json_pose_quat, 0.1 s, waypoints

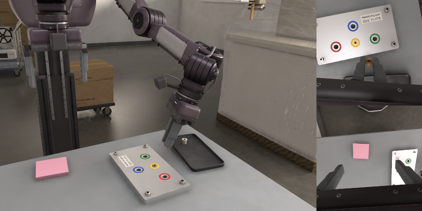R 505 -87 229, 0 0 -100, 0 100 0, 110. L 629 155 65, -11 -34 -93, -96 29 0, 15. Camera 1201 -211 421, -81 47 -35, 49 87 3
{"right": {"position": [0.505, -0.087, 0.229], "rotation": [0.001, 0.000, -1.000, 0.001], "gripper": 0.110}, "left": {"position": [0.629, 0.155, 0.065], "rotation": [0.147, 0.587, -0.789, 0.107], "gripper": 0.015}}

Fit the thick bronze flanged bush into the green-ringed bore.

{"right": {"position": [0.504, -0.087, 0.229], "rotation": [0.001, 0.000, -1.000, 0.000]}, "left": {"position": [0.620, 0.141, 0.064], "rotation": [0.200, 0.633, -0.728, 0.170], "gripper": 0.013}}
